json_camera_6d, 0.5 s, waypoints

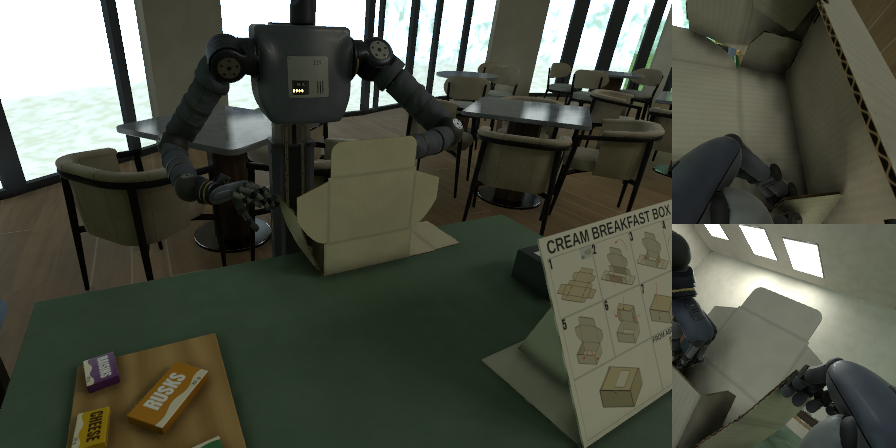R -178 -22 1018, 70 71 -3, 57 -59 -57, 81, tips 15 -1 124, 21 95 125, 5 94 125, -13 95 122, -28 96 107. L 146 21 1057, 42 91 -2, 66 -29 70, 0, tips 16 -39 124, 24 -50 125, 8 -50 125, -10 -43 56, -22 -42 51. Base. Camera 1311, 3 -90 -44
{"right": {"position": [-0.178, -0.022, 1.018], "rotation": [0.424, -0.383, 0.821, 0.575, -0.586, -0.571], "gripper": 0.081, "thumb": [0.015, -0.001, 0.124], "index": [0.021, 0.095, 0.125], "middle": [0.005, 0.094, 0.125], "ring": [-0.013, 0.095, 0.122], "little": [-0.028, 0.096, 0.107]}, "left": {"position": [0.146, 0.021, 1.057], "rotation": [-0.625, 0.307, 0.718, 0.656, -0.293, 0.696], "gripper": 0.000, "thumb": [0.016, -0.039, 0.124], "index": [0.024, -0.050, 0.125], "middle": [0.008, -0.050, 0.125], "ring": [-0.010, -0.043, 0.056], "little": [-0.022, -0.042, 0.051]}, "base": [0.000, 0.000, 0.000]}

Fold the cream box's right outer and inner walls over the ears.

{"right": {"position": [-0.232, 0.054, 1.024], "rotation": [0.521, -0.358, 0.775, 0.448, -0.658, -0.606], "gripper": 0.081, "thumb": [0.015, -0.001, 0.124], "index": [0.021, 0.094, 0.125], "middle": [0.005, 0.094, 0.125], "ring": [-0.013, 0.096, 0.122], "little": [-0.027, 0.096, 0.106]}, "left": {"position": [0.148, 0.029, 1.061], "rotation": [-0.627, 0.295, 0.721, 0.655, -0.302, 0.693], "gripper": 0.000, "thumb": [0.023, -0.074, 0.104], "index": [0.017, -0.027, 0.112], "middle": [0.005, -0.039, 0.119], "ring": [-0.010, -0.044, 0.056], "little": [-0.022, -0.042, 0.051]}, "base": [0.000, 0.000, 0.000]}
